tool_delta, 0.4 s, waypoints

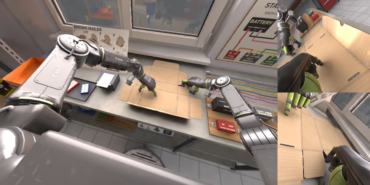R 335 592 450, -13 98 14, -66 -19 72, 27, tips 16 18 107, 16 75 108, 6 44 75, -10 40 67, -22 39 60. L 63 580 413, 2 100 1, -94 2 34, 68, tips 16 11 122, 15 -100 125, 6 -44 74, -10 -40 66, -22 -39 60. Base. Head 16 54. Camera 594, 0 81 58, 100 0 0

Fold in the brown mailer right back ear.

R505508498500500500500t501501500i500500500m500500500r500501500l500500500 L504502509499501500485t503497501i503509502m500500500r500500501l500500500 B500500500
